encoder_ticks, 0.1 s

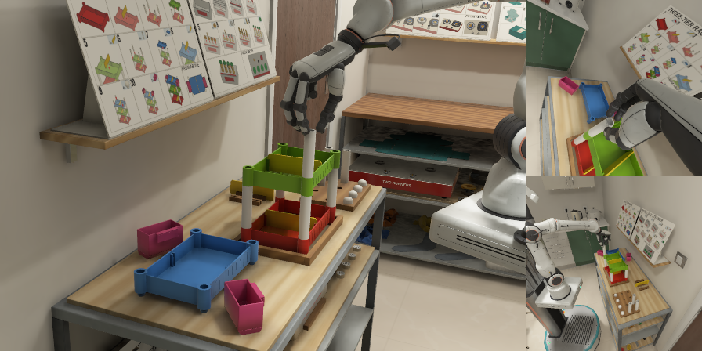R joints -47 -9 114 9 44 -44, 372 432 347, 6 5 -100, 38 92 7, 24, tips 22 44 176, 36 88 178, 9 91 178, -15 60 81, -31 59 73. Torso joints 520. Base. Camera -497 1471 667, 66 -68 -31, -71 -71 3
1514,1947,3340,2147,2543,1542,24,22,44,176,36,88,178,9,91,178,-15,60,81,-31,59,73,520,0,0,2048

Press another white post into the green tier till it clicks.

1560,1936,3327,2154,2586,1494,37,22,38,176,34,98,177,9,95,178,-15,58,91,-31,58,79,520,0,0,2048
